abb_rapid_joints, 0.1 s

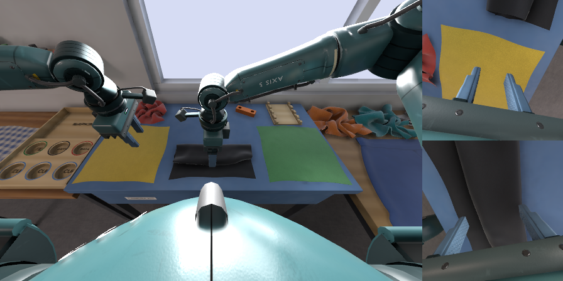R joints 110 13 -113 106 -76 68 -4, 382 -3 845, 1 1 -100, 100 0 1, 83. L joints 123 57 -116 127 -84 78 -24, 387 219 909, 17 1 -99, -99 1 -17, 40. Torso joints 285. Base. Head 0 49. Camera 107 0 1210, 66 0 -75, 0 -100 0
T_ROB_R: MoveAbsJ [110.2,13.5,-112.6,106.1,-75.7,67.9,-4.1], vmax, fine, tool0;
T_ROB_R: g_MoveTo 83.2;
T_ROB_L: MoveAbsJ [122.6,57.1,-115.7,127.2,-83.9,78.1,-23.6], vmax, fine, tool0;
T_ROB_L: g_MoveTo 39.9;
Set_torso [285.4];
Set_base [0.0,0.0,0.0];
Set_head [0.1,48.8];

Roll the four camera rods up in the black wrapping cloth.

T_ROB_R: MoveAbsJ [109.9,13.4,-112.7,105.5,-75.8,68.0,-4.6], vmax, fine, tool0;
T_ROB_R: g_MoveTo 96.2;
Set_base [-0.2,0.0,0.0];
